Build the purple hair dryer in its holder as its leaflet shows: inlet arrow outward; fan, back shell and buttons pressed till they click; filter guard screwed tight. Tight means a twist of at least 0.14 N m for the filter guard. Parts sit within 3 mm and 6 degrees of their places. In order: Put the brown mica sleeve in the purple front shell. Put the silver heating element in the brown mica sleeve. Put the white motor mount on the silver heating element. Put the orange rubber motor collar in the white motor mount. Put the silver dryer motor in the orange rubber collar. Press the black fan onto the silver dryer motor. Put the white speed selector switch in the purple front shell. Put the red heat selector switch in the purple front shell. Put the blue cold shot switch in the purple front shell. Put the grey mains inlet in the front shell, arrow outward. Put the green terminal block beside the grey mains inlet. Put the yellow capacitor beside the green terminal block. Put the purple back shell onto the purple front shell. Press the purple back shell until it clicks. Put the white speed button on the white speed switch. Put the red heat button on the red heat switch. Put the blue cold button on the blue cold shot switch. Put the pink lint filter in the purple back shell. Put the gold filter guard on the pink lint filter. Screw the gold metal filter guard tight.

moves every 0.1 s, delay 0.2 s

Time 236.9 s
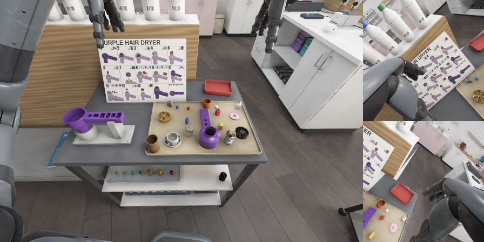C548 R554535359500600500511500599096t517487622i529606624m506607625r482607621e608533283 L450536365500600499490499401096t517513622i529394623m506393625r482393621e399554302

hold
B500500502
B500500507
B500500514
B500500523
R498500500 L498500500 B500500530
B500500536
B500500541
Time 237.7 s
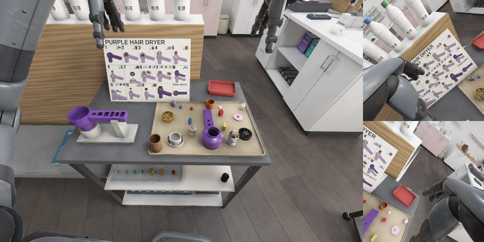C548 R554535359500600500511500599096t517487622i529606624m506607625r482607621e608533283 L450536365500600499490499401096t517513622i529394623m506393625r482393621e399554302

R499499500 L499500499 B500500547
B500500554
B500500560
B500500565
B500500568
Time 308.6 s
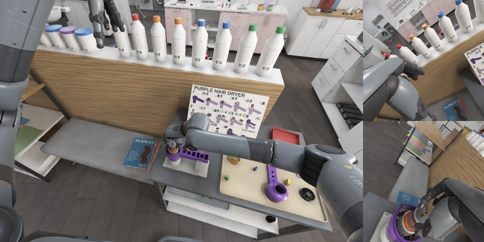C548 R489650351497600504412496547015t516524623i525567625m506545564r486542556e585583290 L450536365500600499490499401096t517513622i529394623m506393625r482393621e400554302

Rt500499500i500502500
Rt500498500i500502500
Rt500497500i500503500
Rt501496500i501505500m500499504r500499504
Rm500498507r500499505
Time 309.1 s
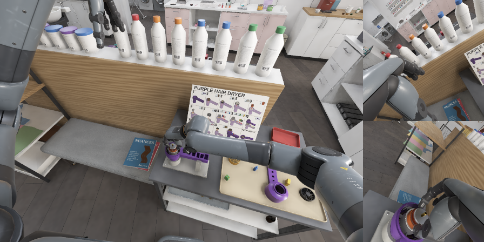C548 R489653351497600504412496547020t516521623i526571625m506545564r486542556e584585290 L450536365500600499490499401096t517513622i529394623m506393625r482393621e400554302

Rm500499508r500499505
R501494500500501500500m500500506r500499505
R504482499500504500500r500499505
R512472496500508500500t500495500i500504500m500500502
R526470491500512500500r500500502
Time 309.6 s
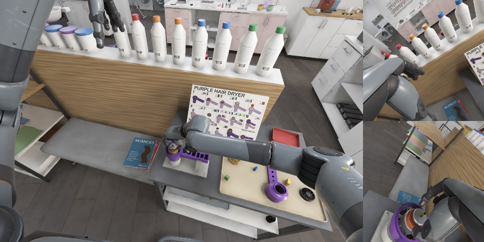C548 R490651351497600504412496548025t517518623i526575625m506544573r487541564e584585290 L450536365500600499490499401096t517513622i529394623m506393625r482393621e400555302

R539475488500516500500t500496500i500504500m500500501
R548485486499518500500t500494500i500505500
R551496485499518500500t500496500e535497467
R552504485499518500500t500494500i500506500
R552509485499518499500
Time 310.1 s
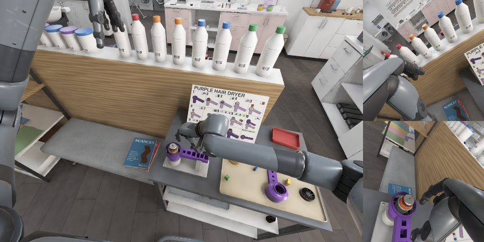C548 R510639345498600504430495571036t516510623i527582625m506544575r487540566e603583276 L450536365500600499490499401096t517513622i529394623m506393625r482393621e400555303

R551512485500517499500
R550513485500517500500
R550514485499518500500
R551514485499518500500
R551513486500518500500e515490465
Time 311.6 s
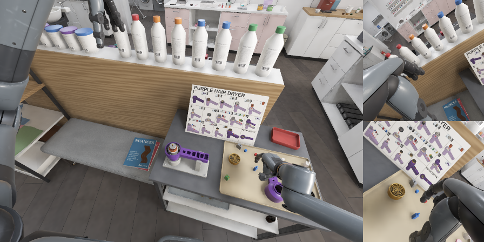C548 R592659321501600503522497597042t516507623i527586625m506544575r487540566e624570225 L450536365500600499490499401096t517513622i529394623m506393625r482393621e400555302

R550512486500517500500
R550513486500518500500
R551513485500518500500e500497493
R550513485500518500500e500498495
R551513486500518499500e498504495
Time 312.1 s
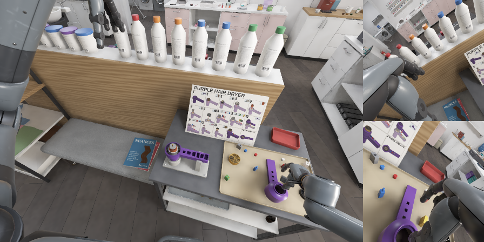C548 R617665315500600503550497587042t516507623i527586625m506544575r487540566e624569219 L450536365500600499490499401096t517513622i529394623m506393625r482393621e400555302

R550515486499518500500
R547517487500517500500
R539520489500515499500
R528522491500512499500
R516520495500507500500
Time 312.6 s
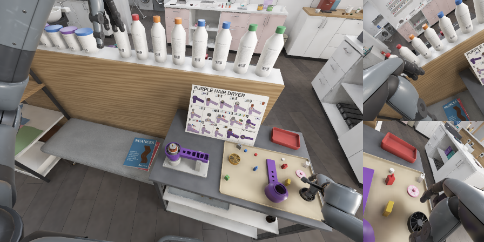C548 R645674307501600503577498564042t516507623i527586625m506544575r487540566e622574217 L450536365500600499490499401096t517513622i529394623m506393625r482393621e400555302

R507515498
R502507499500501499500
R500502500
R500500500
hold
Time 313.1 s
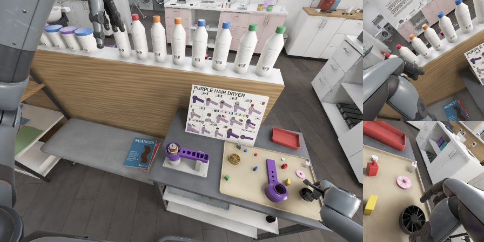C548 R650681305501600503581498559042t516507623i527586625m506544575r487540566e620579217 L450536365500600499490499401096t517513622i529394623m506393625r482393621e400555302

hold
hold
Re495508495
Re487520488
Re481527484
R500499500e477530485
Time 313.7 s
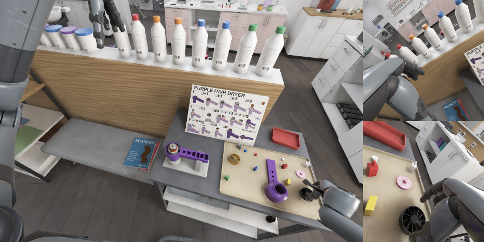C548 R650681305501600503581498559042t516507623i527586625m506544575r487540566e619581216 L450536365500600499490499401096t517513622i529394623m506393625r482393621e400555302

Re474532488
Re471532491
R501500500e469531495
Re466531499
Re465530503
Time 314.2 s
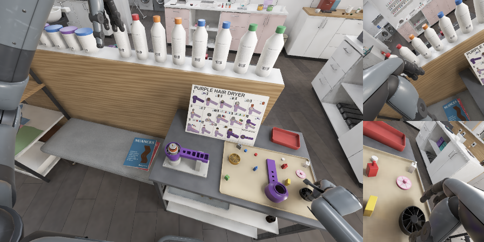C548 R650681306501600503581498559042t516507623i527586625m506544575r487540566e607596210 L450536365500600499490499401096t517513622i529394623m506393625r482393621e400554303

Re463528507
Re463526512
Re463524516
Re463521520
Re464518523
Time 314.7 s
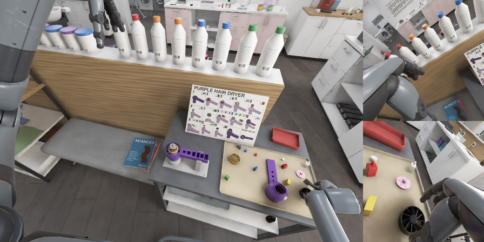C548 R650681305501600503581498559042t516507623i527586625m506544575r487540566e588612212 L450536365500600499490499401096t517513622i529394623m506393625r482393621e400554302

Re464515527
R500500499e475509521
Re489503510
R500500500
hold
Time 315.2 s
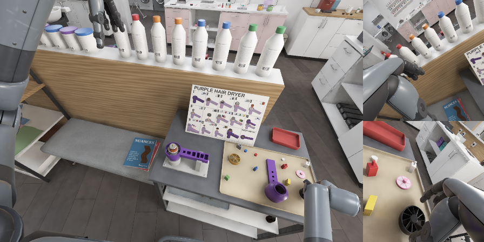C548 R650681305501600503581497559042t516507623i527586625m506544575r487540566e570620224 L450536365500600499490499401096t517513622i529394623m506393625r482393621e400555302

hold
R500502500
R500505500e506499496
R500507500e508498495
R500509500e507498497
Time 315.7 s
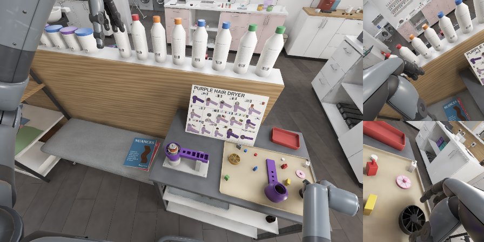C548 R650682305501600503581497559042t516507623i527586625m506544575r487540566e570621224 L450536365500600499490499401096t517513622i529394623m506393625r482393621e400555302

R500510500
R500509500t501504500i500497500
R500506501500500500500t500506500i499495500
R500504500
Rt500504500i500495500
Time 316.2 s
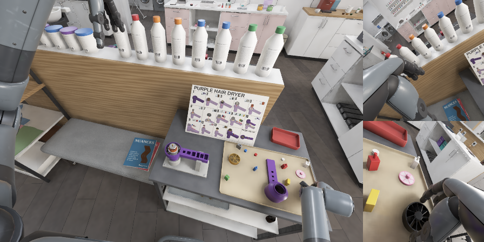C548 R650686306501600503581497559039t517509623i527585625m506544575r487540566e572620223 L450536365500600499490499401096t517513622i529394623m506393625r482393621e399555302

Rt500499500i500499500
Rt501506500i500492500m500500499r500500499
Rt501514499i499485498m500500497r500500497
Rt502519498i499481497
Rm500500497r500500497
Rt502522497i498480496m500500497r500500497
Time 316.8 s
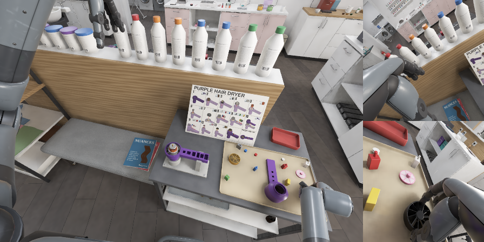C548 R650687305501600503581497559033t516512624i527579625m506544573r487540564e572620224 L450536365500600499490499401096t517513622i529394623m506393625r482393621e400555302

Rm500500497r500500497
R500498500t503521497m500500497r500500497
R500495500
R500490500m500500497r500501497
R500486500
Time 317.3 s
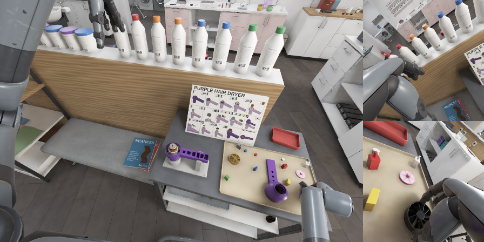C548 R650686305501600503581497559032t515513623i526579625m506544568r487540559e572620223 L450536365500600499490499401096t517513622i529394623m506393625r482393621e400555302

R499485500t505521497m500500497
R499486500m500501498r500501499
R500492500
hold
hold
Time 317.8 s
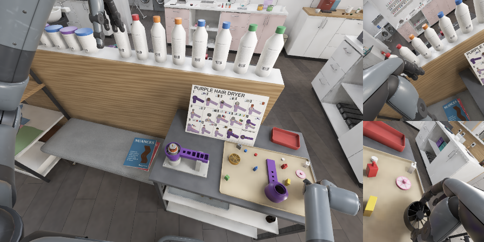C548 R650680305502600503581497559033t516513624i526579625m506544564r487542557e572620222 L450536365500600499490499401096t517513622i529394623m506393625r482393621e400555302

R500500500
R499498500500499500500
R493488502500497500500
R484478504500494500500
R471475508500489500500
R460479511500484501500
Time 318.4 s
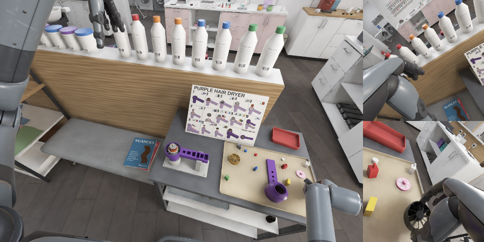C548 R649678306502600502580497560033t516513624i526579625m506545564r487542557e572620220 L450536365500600499490499401096t517513622i529394623m506393625r482393621e400555302

R454483514500482501500
R451486514500481500500
R451489514500481500500
R451490514500482501500
R451489515500482501500
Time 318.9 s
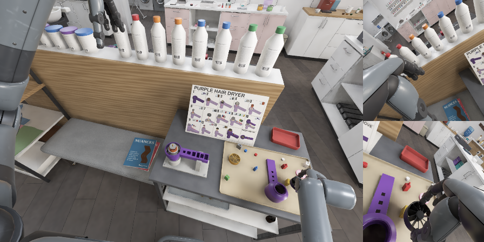C548 R628667312501600503560497580033t516513624i526579625m506545564r487542557e569619212 L450536365500600499490499401096t517513622i529394623m506393625r482393621e400555302

R451489514499481501500
R451489514499481501500
R451489515500482501500
R451489515500482501500
R452488514500482501500
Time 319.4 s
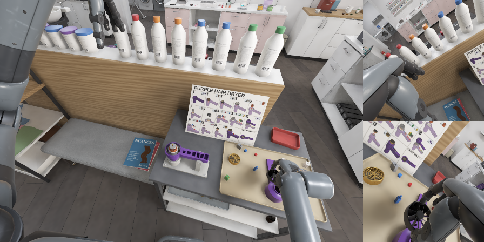C548 R601661319500600502530498595033t516513624i526579625m506545564r487542557e569618209 L450536365500600499490499401096t517513622i529394623m506393625r482393621e400555302

R452489514500482501500
R451489514500481501500
R451489514500481501500
R452489514500482501500
R451489515500482501500
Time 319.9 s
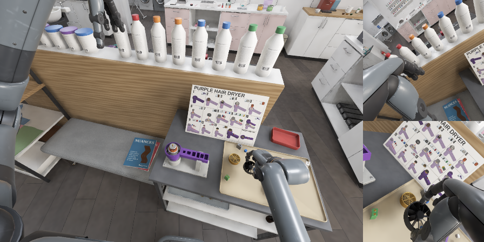C548 R573655327499600502493498600033t516513624i526579625m506545564r486542557e573618215 L450536365500600499490499401096t517513622i529394623m506393625r482393621e400555302

R452489514500482500500
R452489514500482500500
R451489514500482501500
R451488514500482501500
R452488514500482501500
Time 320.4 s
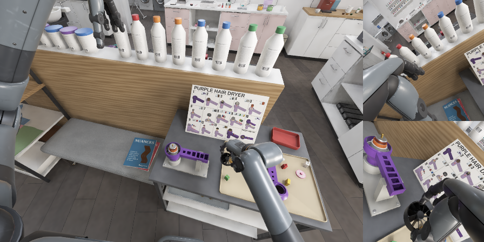C548 R549650334499600501463499593033t516513624i526579625m506545564r487542557e574620226 L450536365500600499490499401096t517513622i529394623m506393625r482393621e400555302

R452489514500482501500
R451489514500482501500
R451489514500482500500
R451488515501481500500
R451490514500482501500e490489541
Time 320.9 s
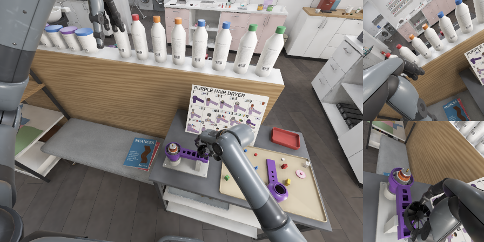C548 R523644342499600500434499576033t516513624i526579625m506545564r487542557e572619245 L450536365500600499490499401096t517513622i529394623m506393625r482393621e400555302

R451491514500482501500e492485542
R456497513500484501500e493484539
R462503511500486501500e495483534
R475511507500491501500e496488521
R487514504501496501500
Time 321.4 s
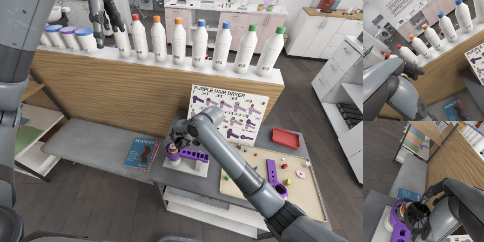C548 R497640349499600500413499550033t516513624i526579625m506545564r486542557e567612267 L450536365500600500490500401096t517513622i529394623m506393625r482393621e400554302

R495510501501499501500
hold
hold
hold
hold
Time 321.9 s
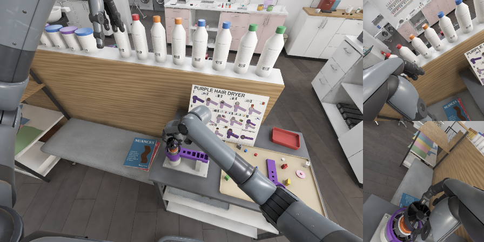C548 R489644351498600500409499542033t516513624i526579625m506545564r487542557e565609273 L450536365500600499490499401096t517513622i529394623m506393625r482393621e400555302

hold
R500500500
R500501500
R500501501e502498503
R500502501e505496504
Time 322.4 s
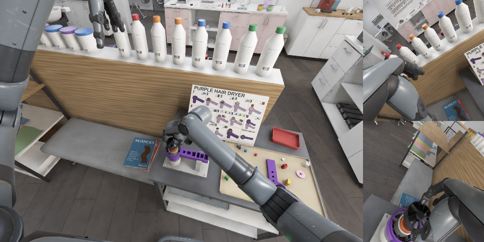C548 R489644352498600500409498542033t516513624i526579625m506545564r487542557e565609273 L450536365500600499490499401096t517513622i529394623m506393625r482393621e400555302

R500503501e504498503
R500504500
R500504500
R500504499
R500505499
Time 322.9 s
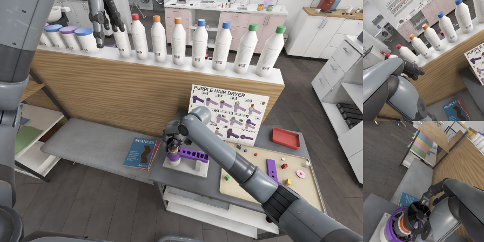C548 R489646352498600500409498542033t516513624i526579625m506545564r486542557e567608274 L450536365500600499490499401096t517513622i529394623m506393625r482393621e400554302

R500505500
hold
hold
R500500499
hold
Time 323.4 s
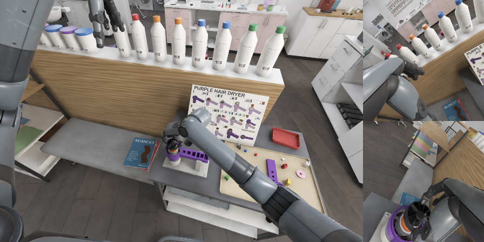C548 R489648352498600500409498542033t516513624i526579625m506545564r487542557e566608273 L450536365500600499490499401096t517513622i529394623m506393625r482393621e400554302

hold
R500503500
R500505500
R500506500
R500505500
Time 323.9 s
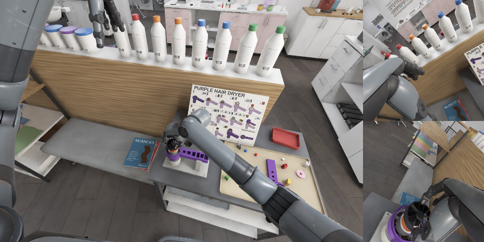C548 R489649352498600500409498542033t516513624i526579625m506545564r487542557e566609273 L450536365500600499490499401096t517513622i529394623m506393625r482393621e400554302

R500504500
R500505500500500499500
Rt505521497m500500499r500501500
hold
R500504499500500500500
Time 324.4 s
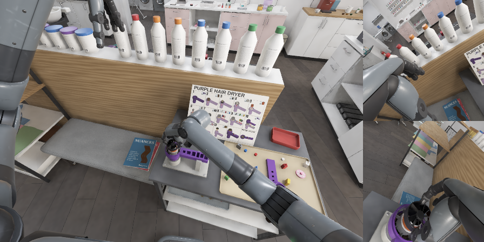C548 R489650353499600500409499542033t516513624i526579625m506545564r486542557e566609274 L450536365500600500490500401096t517513622i529394623m506393625r482393621e400554303

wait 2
R500502500t503516498i498485498
R500501500t501505500i499495500
R500500500t500499500i500501500
Rt500499500i500501500
Rt500499500i500501500
Rt500498500i500502500
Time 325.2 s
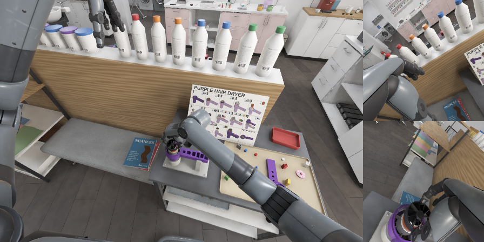C548 R489649352499600500409499542035t516511624i527580625m506545563r486543557e566609273 L450536365500600499490499401096t517513622i529394623m506393625r482393621e400554302

Rt500495500i500506500m500500502r500499501
R500497500t501494500i501507500m500500506r500499505
R503487500t501496500i501504500m500498507r500499505
R509479499500502500500t501503500i500497500m500499509r500498508
R525481498500508500500t500507500i499494500
R542489497500513500500t500501500i500499500
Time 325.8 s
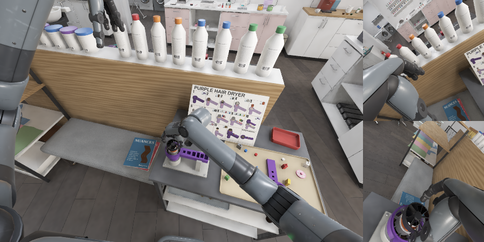C548 R490646352499600500409499542044t517505624i527588625m506543570r487542562e567608273 L450536365500600499490499401096t517513622i529394623m506393625r482393621e400554302

R551497497500516500500t500504500i500496500
R553504497500517500500t500505500i499492500
R553507497500517500500t500510500i499488500
R552508497500517500500t500509500i499488500
R551509497499517500500t500509500i500494500
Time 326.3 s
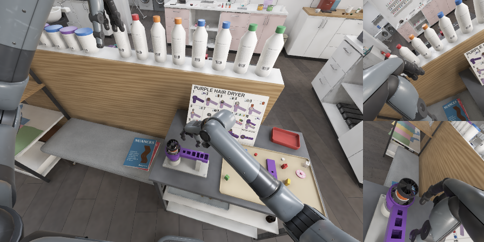C548 R513643351498600501424498564032t517513624i526578625m506543575r487540566e578611263 L450536365500600499490499401096t517513622i529394623m506393625r482393621e399554303

R552509497499517500500t500498500
R552509497500517500500t500505499i499491498m500500499r500500499e509503472
R553509497500517500500t500503500i500498500m500501500r500500501
R552509497500517499500t500504500i500501500m500500501r500500501
R552508497500517499500t500504500i500498500m500500501r500501500
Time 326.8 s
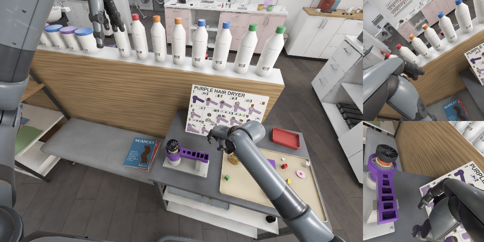C548 R541648349498600501448498585017t517521623i525565624m506544574r487540566e586613247 L450536365500600499490499401096t517513622i529394623m506393625r482393621e400554302

R552509497500517500500t500501500i500501500r500500499
R552509497501517500500r500499500
R552509497501517499500r500499500
R552508497500517499500
R552508497500517499500i500501500
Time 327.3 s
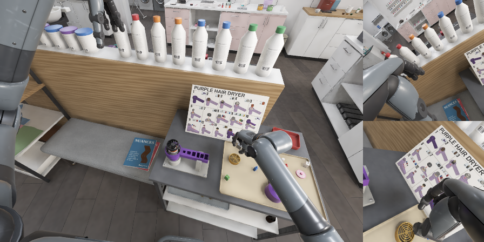C548 R573653347498600503480497598015t517524623i525568625m506544575r487540567e590613234 L450536365500600499490499401096t517513622i529394623m506393625r482393621e400554302

R551508497500517500500
R551509497500517500500
R552509498500517499500
R551508497500517499500
R552508497501517499500
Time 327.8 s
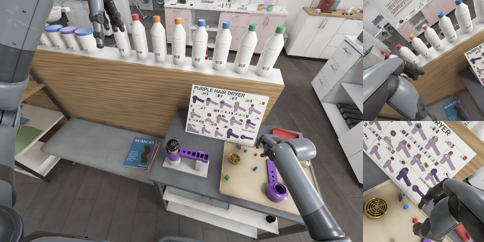C548 R598657346499600503508497600015t517524623i525568625m506544575r487540566e591613231 L450536365500600499490499401096t517513622i529394623m506393625r482393621e400554302

R551508497501517499500
R552508497500517500500
R552508497500517500500
R552508498500517499500
R551508498501517499500
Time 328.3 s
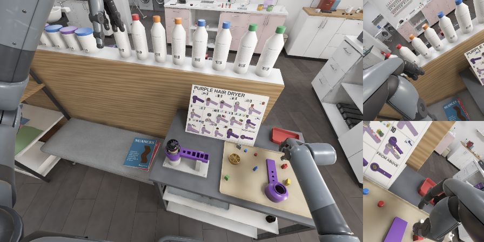C548 R626661344500600504539497592015t517524623i525569625m506544575r487540566e592612233 L450536365500600499490499401096t517513622i529394623m506393625r482393621e400555302

R552508497501517499500
R551510497500517499500
R550512498500517499500
R543516498500516499500
R535519499500513499500
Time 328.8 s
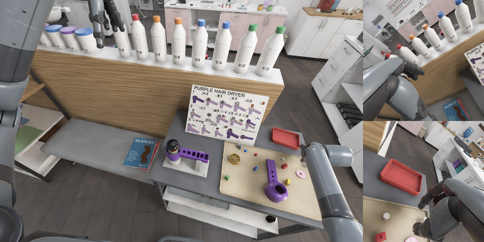C548 R654666343501600504566496575015t517524623i525569625m506544575r487540566e594610243 L450536365500600500490500401096t517513622i529394623m506393625r482393621e400555302

R523519499500508499500
R512516499500504498500
R504510500
hold
hold
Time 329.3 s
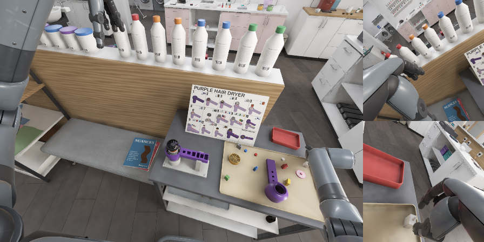C548 R668676342502600504578496563015t517524623i525569625m506544575r487540566e595605256 L450536365500600499490499401096t517513622i529394623m506393625r482393621e400554302

hold
R500503500
R500506500501500500500
R500509500
R500511500
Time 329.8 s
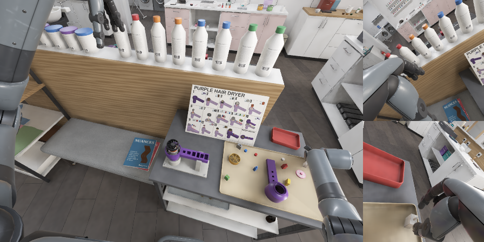C548 R668676342503600504578495563015t517524623i525569625m506544575r487540566e595605256 L450536365500600499490499401096t517513622i529394623m506393625r482393621e400554302

R499511500
R499510500t500503500i500498500
R500507500t500505500i500496500
R500504500i500496500
R500502500t500504500i500496500
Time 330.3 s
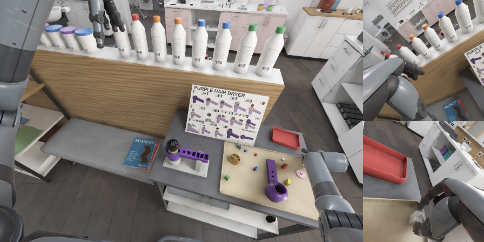C548 R668682342503600505578495563013t517526623i525567625m506544575r487540566e594605259 L450536365500600499490499401096t517513622i529394623m506393625r482393621e400554302

Rt500504500i500495500
Rt500501500i500499500
Rt500504499i499495499m500500498r500501499
Rt501507498i500493497m500500497r500500497
Rm500500497
Rt501508498i499492498m500500497r500500497
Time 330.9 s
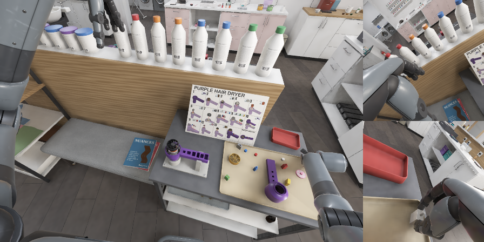C548 R668682342503600505578495563008t517530624i525564625m506544574r487540566e594604261 L450536365500600499490499401096t517513622i529394623m506393625r482393621e400555302

Rm500500497r500500497
Rm500500497r500500497
Rm500500497r500500497
R500498500
R500495500t502508498m500500497r500501497
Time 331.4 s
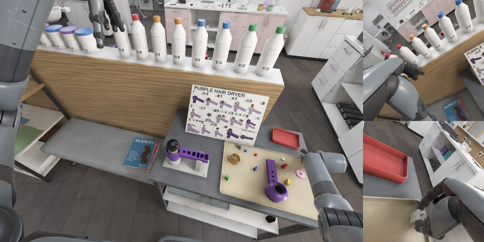C548 R668683342503600505578495563007t516530623i525563625m506544569r487540561e594604261 L450536365500600499490499401096t517513622i529394623m506393625r482393621e400554302

R500490500
R500486499m500500497
R500484499m500501498r500501499
R500486500
R500492500
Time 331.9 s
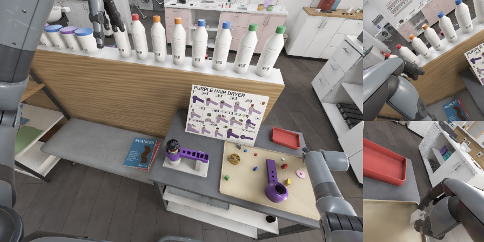C548 R668679342503600505578495563007t516530623i525563625m506544565r487541557e594605257 L450536365500600499490499401096t517513622i529394623m506393625r482393621e400554302

R500497500
hold
hold
R492488500
R482477500500499500500
